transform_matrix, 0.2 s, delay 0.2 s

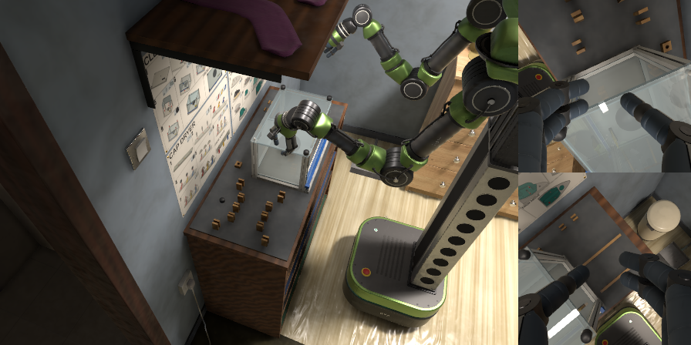R 601 -285 1162, 38 -27 -88, -57 -82 0, 30, tips 0 -24 146, 12 23 147, -12 23 147. L 614 211 1078, 12 -5 -99, 87 -48 13, 32, tips 0 25 146, 12 -24 147, -12 -24 146. Base. Camera 327 1165 2105, 24 -60 -76, -93 -36 0
right matrix: 0.725 -0.574 0.381 0.601 -0.508 -0.819 -0.268 -0.285 0.466 0.000 -0.885 1.162; gripper: 0.030; thumb: 0.000 -0.024 0.146; index: 0.012 0.023 0.147; middle: -0.012 0.023 0.147
left matrix: 0.479 0.870 0.116 0.614 0.878 -0.477 -0.052 0.211 0.010 0.127 -0.992 1.078; gripper: 0.032; thumb: 0.000 0.025 0.146; index: 0.012 -0.024 0.147; middle: -0.012 -0.024 0.146
base: 0.000 0.000 0.000

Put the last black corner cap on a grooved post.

right matrix: 0.724 -0.574 0.383 0.598 -0.509 -0.819 -0.266 -0.287 0.466 -0.002 -0.885 1.162; thumb: 0.000 -0.025 0.146
left matrix: 0.479 0.870 0.117 0.612 0.878 -0.477 -0.051 0.208 0.012 0.127 -0.992 1.080; index: 0.012 -0.024 0.146
base: 0.018 0.014 0.000
